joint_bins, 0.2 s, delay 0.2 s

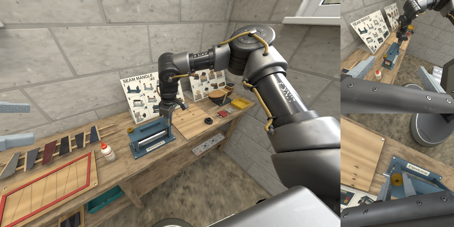R joints 115 16 -115 95 -70 22 117, 544 -143 961, 0 0 -100, -78 63 0, 27. L joints 168 73 -126 142 -34 23 -56, 375 212 1217, 42 -75 -51, -88 -47 -3, 110. Torso joints 672. Base. Head -17 40. Camera 132 -24 1378, 73 -22 -65, -29 -96 0

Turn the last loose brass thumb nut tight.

132 125 121 127 134 132 160 0 128 128 128 128 128 128 128 255 128 128 128 128 128 128
